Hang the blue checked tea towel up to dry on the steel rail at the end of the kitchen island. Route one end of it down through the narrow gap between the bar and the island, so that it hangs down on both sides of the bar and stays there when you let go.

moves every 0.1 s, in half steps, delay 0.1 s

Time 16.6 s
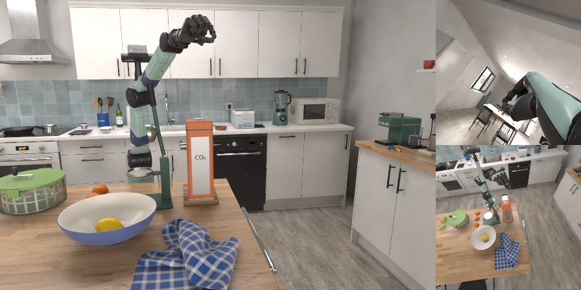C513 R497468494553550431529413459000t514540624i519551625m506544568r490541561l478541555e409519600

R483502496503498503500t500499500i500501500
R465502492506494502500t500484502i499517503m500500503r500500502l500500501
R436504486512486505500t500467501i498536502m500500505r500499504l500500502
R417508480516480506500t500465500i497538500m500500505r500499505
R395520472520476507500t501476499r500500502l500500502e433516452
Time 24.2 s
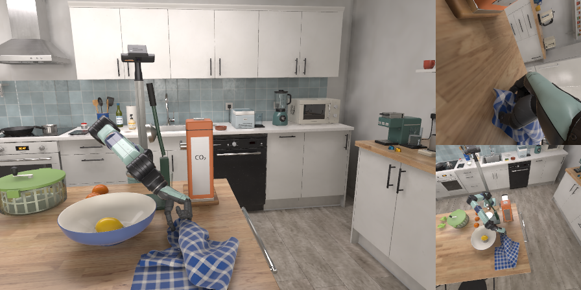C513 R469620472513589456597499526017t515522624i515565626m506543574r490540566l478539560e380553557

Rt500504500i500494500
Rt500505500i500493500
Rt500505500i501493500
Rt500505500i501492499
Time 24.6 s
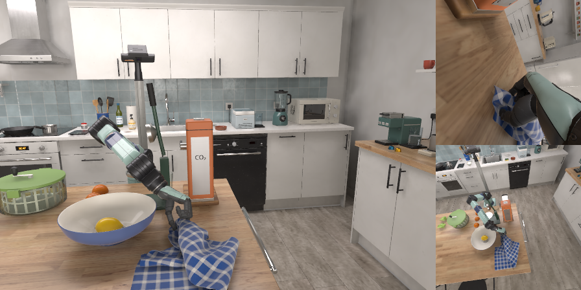C513 R469620472513589456597499526009t515527624i515559627m506543574r490540566l478539560e380553557

Rt500505500i501491499
Rt500505500i501492499
Rt500505500i501493498
Rt500505500i501493498
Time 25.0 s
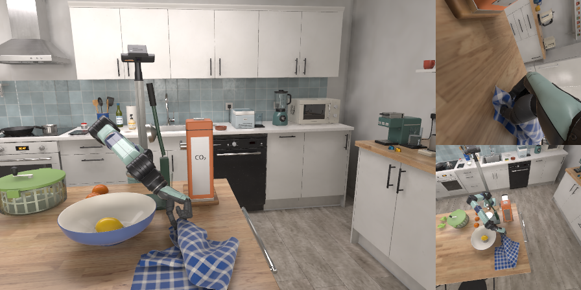C513 R469620472513589456597499526000t514532625i517550625m506543574r490540566l478539560e379553557

Rt501506500
Rt501509498i501492497
Rt504525491i505476488m500500497r500500497l501501498
Rt506538481i508463476
Rt507542476i510459470m500500497r500500497l501501497
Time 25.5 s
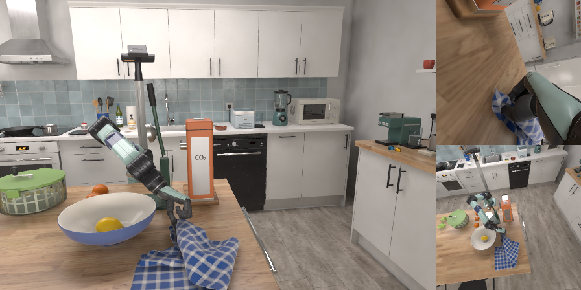C513 R469620472512589456597499526000t514534625i517548625m506543572r490540564l479540558e380553557

Rm500500497r500500497
Rt506536482i508465478m500500497r500500497l500500498
Rt505532485i507469481m500500497r500500497l500500498
Rt505533485m500500497r500500497l500500498
Rt505534484i507468480m500500497l500501498
Rt505535483i507467479m500500497r500501497l500501498
R500498500t505536482i507466478m500500497l500501498
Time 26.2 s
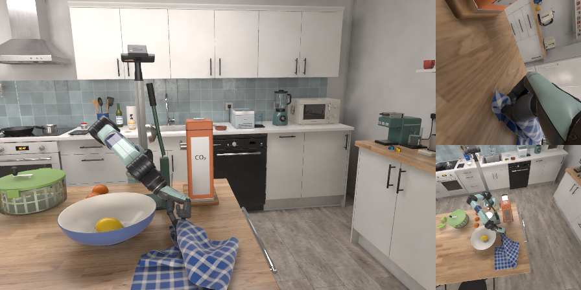C513 R469620472513589456597499526000t514535625i517548625m506544566r490540559l478541554e380553557

R506486499503502497500t506537482i508466478m500501498l500501498
R510470501508504494500t506537481i508465477m500501498r500501499
R514452502512506489500t506538481i508464476
R517440501514508486500t506539480r499501499
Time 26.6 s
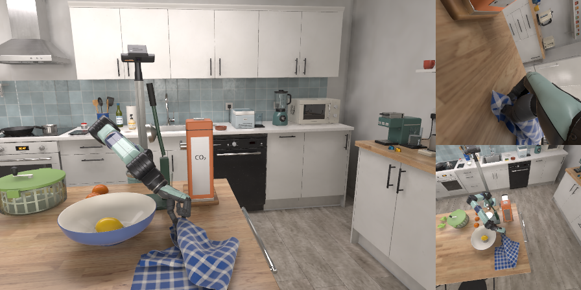C513 R470617472514590458597497525000t514535625i517548625m506545563r490541557l478542551e380553557

R517434501516508484500i508463475r499501499
R517428501517508486500t506540479i508463474
R516424503518508484500t507541478i509462473r500501499
R516420503520510483500
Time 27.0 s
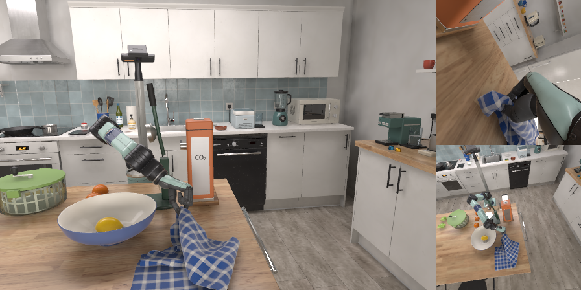C513 R473606472520592466597487519000t514535625i517548625m506545563r490542556l478542551e381552558

R512418502521510481500t507542477i509461472
R510414503521512481500t507543476i509460471
R507410504519512480500
R505404504521512478500
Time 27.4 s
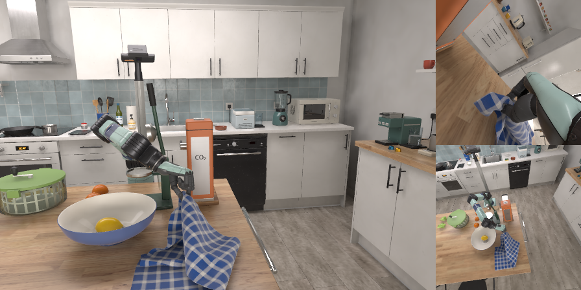C513 R476592473528593475596474511000t514535625i517548625m506545563r490543556l478542551e382550559

R502402504524510478500
R499398504524510478500
R499396504525512476500
R496392505525512476500
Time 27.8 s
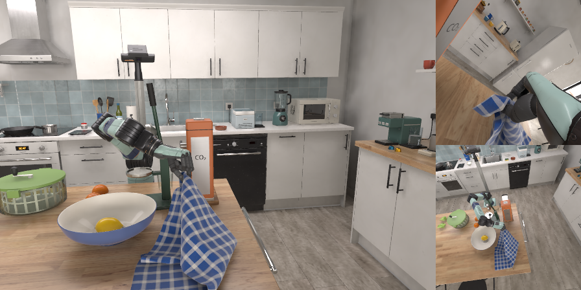C513 R476576474538591485592462501000t514535625i517548625m506545563r490543556l478542551e383549560

R496388505526510475500
R498386506527510473500
R499386507529508472500
R498386509529508472500
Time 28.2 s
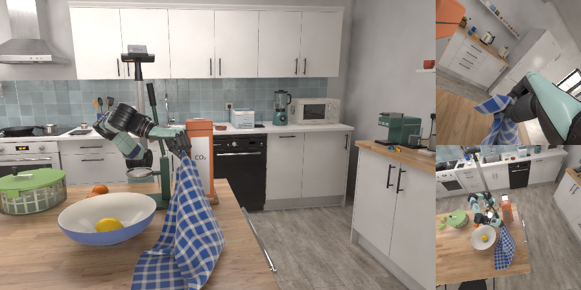C513 R476557476550586496586450488000t514535625i517548625m506545563r490543556l478542551e385548560

R495386509529508472500
R494384513529508472500
R493382515527508473500
R492380519525508476500
